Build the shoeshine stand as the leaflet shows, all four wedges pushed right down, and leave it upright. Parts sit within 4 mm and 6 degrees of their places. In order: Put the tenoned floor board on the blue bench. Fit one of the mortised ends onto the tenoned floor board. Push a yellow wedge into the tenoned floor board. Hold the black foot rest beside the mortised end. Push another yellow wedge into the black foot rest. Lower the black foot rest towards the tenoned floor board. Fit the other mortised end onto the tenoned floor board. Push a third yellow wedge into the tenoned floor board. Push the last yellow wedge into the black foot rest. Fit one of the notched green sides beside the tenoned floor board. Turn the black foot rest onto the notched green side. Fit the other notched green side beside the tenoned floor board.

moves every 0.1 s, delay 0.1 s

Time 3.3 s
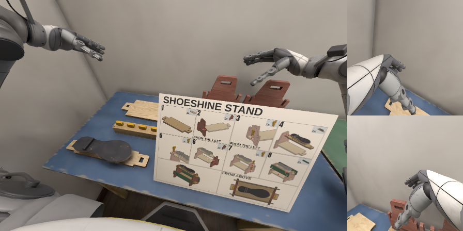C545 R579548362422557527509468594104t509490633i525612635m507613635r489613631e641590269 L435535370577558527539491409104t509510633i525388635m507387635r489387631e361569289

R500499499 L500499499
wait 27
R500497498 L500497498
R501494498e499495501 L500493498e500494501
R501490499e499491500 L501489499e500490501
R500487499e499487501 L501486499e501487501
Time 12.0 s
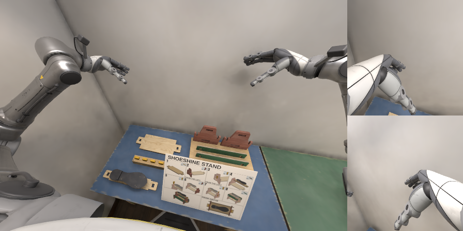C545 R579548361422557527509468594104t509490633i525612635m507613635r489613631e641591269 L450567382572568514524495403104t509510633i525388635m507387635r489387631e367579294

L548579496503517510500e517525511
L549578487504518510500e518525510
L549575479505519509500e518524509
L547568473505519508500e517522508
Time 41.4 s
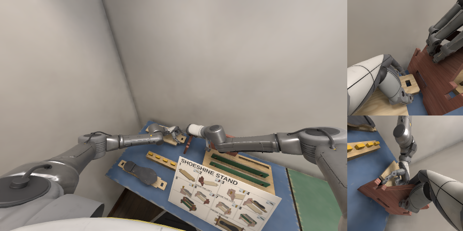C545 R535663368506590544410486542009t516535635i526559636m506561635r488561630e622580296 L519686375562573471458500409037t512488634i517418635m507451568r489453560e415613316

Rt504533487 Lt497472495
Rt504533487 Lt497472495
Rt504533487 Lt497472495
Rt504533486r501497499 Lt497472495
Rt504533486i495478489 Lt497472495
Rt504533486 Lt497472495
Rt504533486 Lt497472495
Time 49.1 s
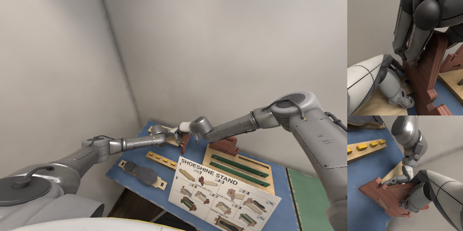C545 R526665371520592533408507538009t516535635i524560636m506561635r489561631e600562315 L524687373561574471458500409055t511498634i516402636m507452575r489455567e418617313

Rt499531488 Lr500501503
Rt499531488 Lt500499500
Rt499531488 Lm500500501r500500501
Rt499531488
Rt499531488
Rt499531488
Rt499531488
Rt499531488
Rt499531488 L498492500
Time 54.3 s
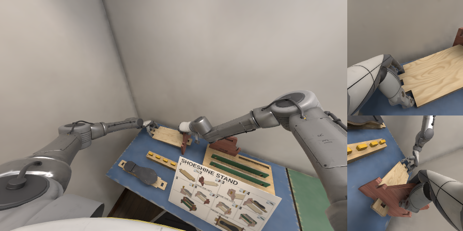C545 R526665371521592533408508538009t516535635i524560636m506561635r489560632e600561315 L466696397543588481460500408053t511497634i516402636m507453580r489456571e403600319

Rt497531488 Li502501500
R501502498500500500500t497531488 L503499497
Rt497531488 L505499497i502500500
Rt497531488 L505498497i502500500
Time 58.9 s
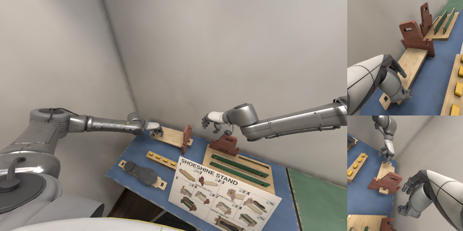C545 R559630353507599509434498575042t514522634i524579636m506580635r489580631e635532289 L476677370508599487413501450021t514476634i517424635m506453580r489457571e390581320

R546493481497515509500e528499457 L513499480511513501500t499503501i499494501m500500501r500500501
R546493481498515509500 L512500482512513501500t500501500
R545494482498515509500 L512500482512513501500
R544495482498515509500 L511501480512514501500
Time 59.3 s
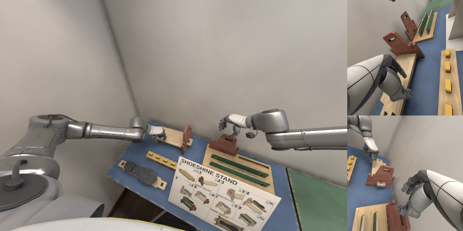C545 R578627345495600505453494588042t514522634i524579636m506580635r489580631e648533269 L481677363504600503405505470022t514476634i516422635m507453580r489457571e388587316

R536496485499512507500 L510500480512514500500
R525497489499508505500 L509500480512514500500
R512498494499504502500 L508501478512514500500
R503499499 L506502477512514500500
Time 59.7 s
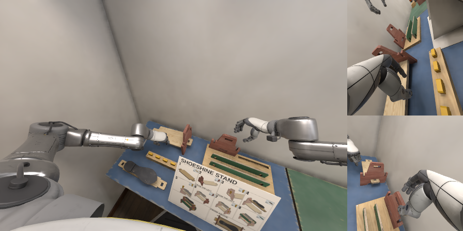C545 R594625339485599504471491595042t514522634i524579636m506580635r489580631e655534252 L486677356505598520401507491023t514477634i516422636m507453580r489457571e386592313

L504502476511514500500
L503502474511514501500
L502502473510513501500
L501502472510513500500
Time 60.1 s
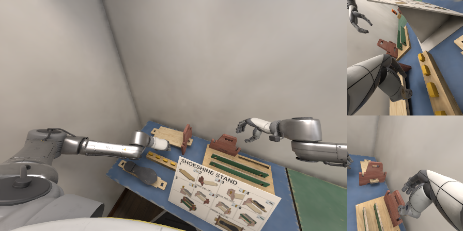C545 R595625339484599504472492596042t514522634i524579636m506580635r489580631e655534251 L489677346510593536401506514023t514477634i516422636m507453580r489457571e384596307

L499502473509513500500
L499502474508512500500
R499499499 L499501479507510500500
L500501483506508500500
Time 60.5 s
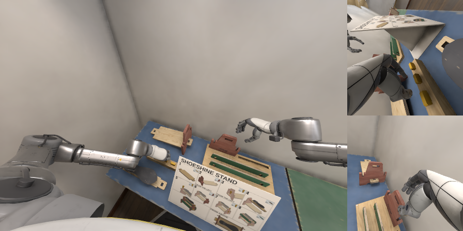C545 R595625339484599504472492596042t514522634i524579636m506580635r489580631e655534251 L489678336518587546406502533023t514477634i516422636m507453580r489457571e381598302

L500501490
L500500496
hold
hold
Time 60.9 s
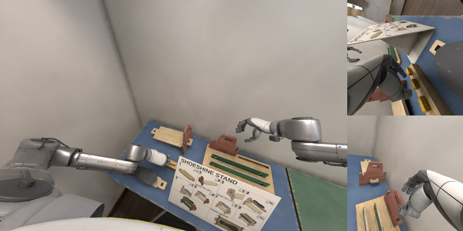C545 R595625339484599504472492596042t514522634i524579636m506580635r489580631e655534251 L490678331521585549408500539023t514477634i516422636m507453580r489457571e380599300

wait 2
R498499499 L499500499
L498500500
hold
L500500499500501500500
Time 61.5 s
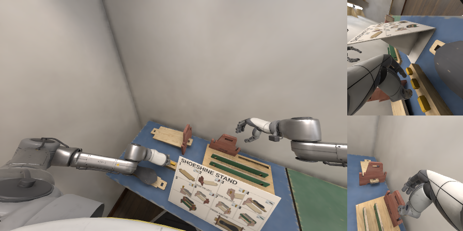C545 R594625339485599504472492596042t514522634i524579636m506580635r489580631e655534252 L489679331521585549408500539023t514477634i516422636m507453580r489457571e380599300

L500500499
hold
hold
hold
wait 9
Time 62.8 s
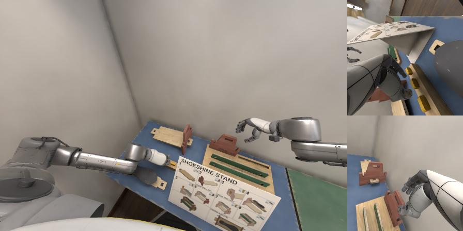C545 R594625339484599504472492596042t514522634i524579636m506580635r489580631e655534252 L489679331521585548408500540023t514477634i516422636m507453580r489457571e380598301

L500504499
L500510500
L500512500
L499512499
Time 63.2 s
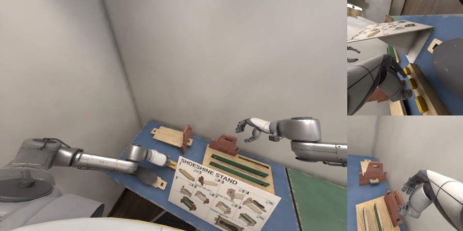C545 R594625339485599504472492596042t514522634i524579636m506580635r489580631e655534252 L490682332521585548408500540023t514477634i516422636m507453580r489457571e381600300

L499510499
L499508499
L500504499
hold
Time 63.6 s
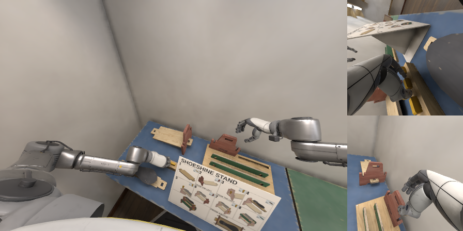C545 R594625339485599504472492596042t514522634i524579636m506580635r489580631e655534252 L490686332521585548408500540023t514477634i516422636m507453580r489457571e382603299

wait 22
Lt501496500i500504500
Lt501495500i500506500
Lt501495500
Li500504499
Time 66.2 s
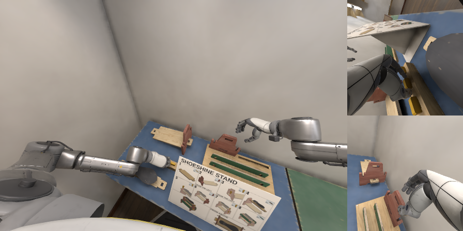C545 R594625339484599504472492596042t514522634i524579636m506580635r489580631e655534252 L490686332521585548408500540019t515474634i516425636m507453580r489457571e382603299

Lt500491498i501509498m500500498r500500498
Lt501486496i502514496m500500496r500500497
Lt501486497r500500497
Lt501487497m500500496r500500497
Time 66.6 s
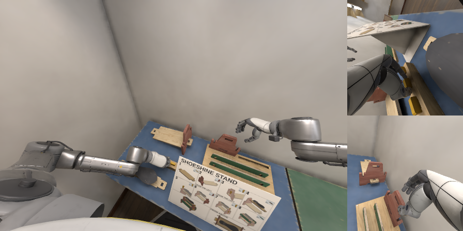C545 R594625339484599504472492596042t514522634i524579636m506580635r489580631e655534252 L490686332521585548408500540015t515471634i517428635m507453578r489457570e382603299

Lt501488497m500500497r500500497
Lt500488497i501512497m500500497r500500497
Lt500489497i501511497m500500497r500500497
Lt500489498m500500497r500499497
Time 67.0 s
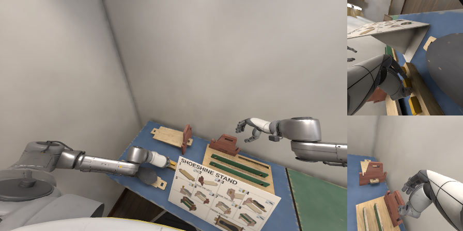C545 R594625339484599504472492596042t514522634i524579636m506580635r489580631e655534252 L489686332521585548408500540014t515471634i516428635m507453573r489457566e382603299

L499494499t501489498m500500497r500499497
L499484499t501489498i502510498m500500497r500499497
L498477498499500501500t500490497m500499497r500499498
L496474497497500502500t500491498i501509498
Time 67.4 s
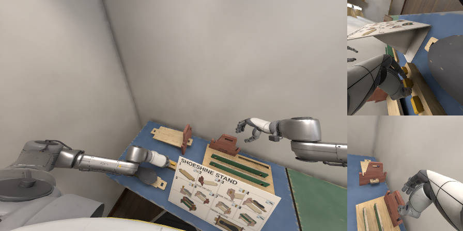C545 R594625339484599504472492596042t514522634i524579636m506580635r489580631e655534251 L489683332521585548408500540015t515471634i516428635m507453570r489455562e381601300

L493480494494500504500t500492498i500508498m500499499r500498499
L487492490489499506500t500492498m500499499
L483500488485499508500t500492498
L482503488484499509500t500492498
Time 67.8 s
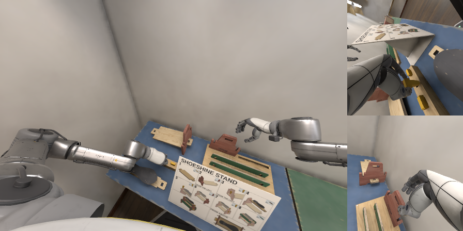C545 R594625339485599504472492596042t514522634i524579636m506580635r489580631e655534252 L486676329516590541408498539015t515471634i516428635m507452568r489453560e379590306

L484501489484498510500t500492498
L488496492484497509500t500492498
L494488496484494508500t500491498
L501480501486490506500t500491498i502509498
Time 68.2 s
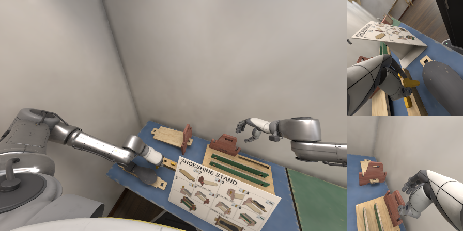C545 R594625339485599504472492596042t514522634i524579636m506580635r489580631e655534251 L479676324503598519407495537016t515471634i516428635m507451567r489453560e383576317

L509472506488487505500t500491498
R499499498 L515467511491485503500t500491498
L519463514493484502500t500490498e510481512
L522461516494483502500t500490498
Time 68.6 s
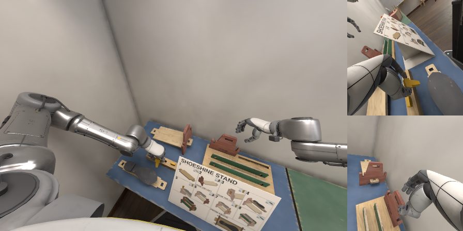C545 R594625339485599504472492596042t514522634i524579636m506580635r489580631e655534251 L482665326495600501402494521016t515471634i517428635m507451567r489453560e387566323

L524459517496483501500t500490498i501510498
L525458518497483500500t500490498
L526458518498482500500t500491498i501509498
L527459519499482500500t500491498
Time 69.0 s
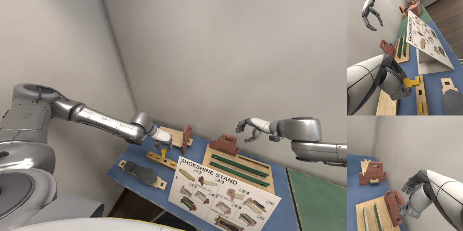C545 R594625339484599504472492596042t514522634i524579636m506580635r489580631e655534251 L492648333494600493400493495015t515471634i517428635m507451567r489453560e390560327

L527460519500483499500t500493498i501507498
L527461519500483499500t500493498m500500501
L527464519501482500500t500494499i501506499
L528468519502482501500t500491498i501508498
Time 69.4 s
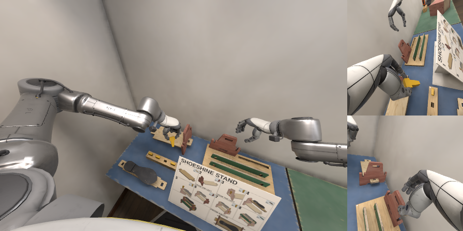C545 R594625339485599504472492596042t514522634i524579636m506580635r489580631e655534251 L506628343497599489406493466016t515472634i517428635m507451568r489453560e398557333

L527474519503482502500t500488497i501511497
L526479518504483502500t500489497e533495517
L526486517504483503500t500489498e534499516
L525494517505484504500t500489498i501510498e538505515
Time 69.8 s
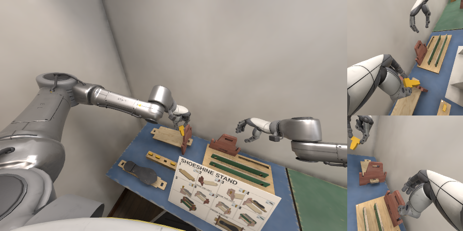C545 R594625339485599504472492596042t514522634i524579636m506580635r489580631e655533251 L516619350496600492417492445015t515471634i516428635m507451568r489453560e408555338

L523504515507485506500t500489498m500500499e541508514
L521516513509486507500t500489498e544513512
L519527512510487508500t500491498i502509498
L516538510510489510500t500493498i502508498
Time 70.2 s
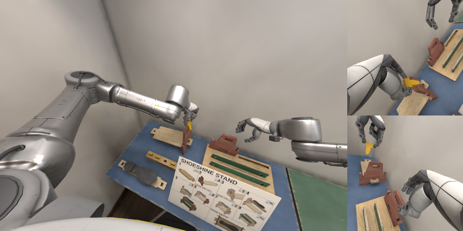C545 R594625339484599504472492596042t514522634i524579636m506580635r489580631e655534251 L526620358490599499433492426015t515471634i516428635m507451568r489453560e425558344

L513547507510491511500t500494499i501506499m500500501
L510552506511492511500t499495499i500505499m500501502r500501502e545531498
L509554505511493511500t500494499m500501503e545531495
L509554504511493511500t500494499e546533491
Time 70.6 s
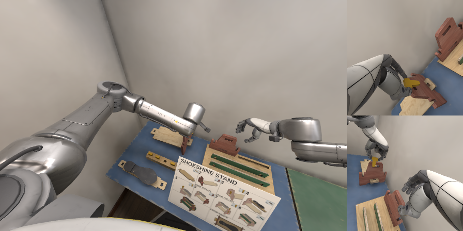C545 R594625339484599504472492596042t514522634i524579636m506580635r489580631e655534251 L533642363472595511448494415016t515472634i516427636m507452569r489454561e449573344

L508553505510493511500t500495499r500501501e544534487
L507552505509494511500t500495499m500500501r500501501e542534483
L502544505508496508500t500496499i501504499m500500502r500501502e531528484
L494530504505498504500t500496499
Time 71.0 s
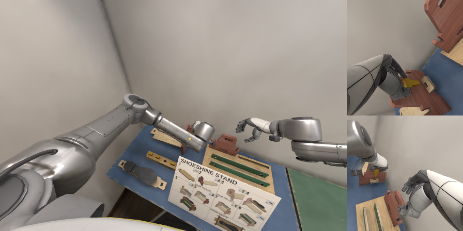C545 R594625339484599504472492596042t514522634i524579636m506580635r489580631e654533251 L536661366457588519457498410016t515472634i516427635m507452570r489455563e463583340

L490517503t499496499
L492508501t500494499i500506499
Lt500491498i500508498m500500499r500499499
Lt500491498i501509498m500499498r500499498
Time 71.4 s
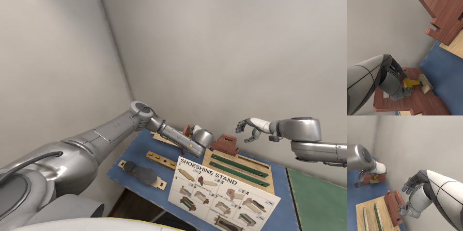C545 R594625339485599504472492596042t514522634i524579636m506580635r489580631e655534251 L534670368454586521459500409016t515472634i517427635m507452572r489455564e465589337

Lt500491498m500500497r500499497
Lt500491498m500499497
Lt500492498i501508498
L496500499500500499500t500492498
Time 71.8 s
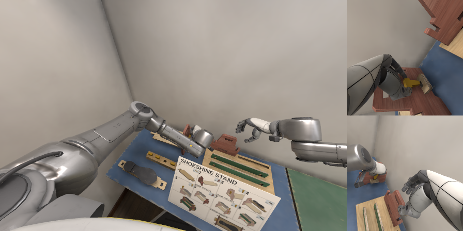C545 R594625339484599504472492596042t514522634i524579636m506580635r489580631e654534251 L534670368454586521458500409015t515471634i517428635m507452569r489454561e465589337

L495502500499499498500t500492498
L495504501499499498500t500491498
L496504500t500491498
L498504499500500499500t500491498i501509498r500499499
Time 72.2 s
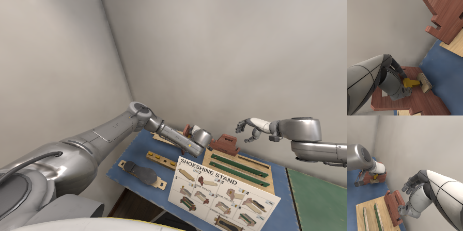C545 R594625339484599504472492596042t514522634i524579636m506580635r489580631e655534251 L533671368455587520459500409016t515471634i517428635m507451568r489454561e463589337

L499504499t500491498
L499504499500500499500t500491498
L498504499499500498500t500491498i501508498
L498506499499500498500t500491498
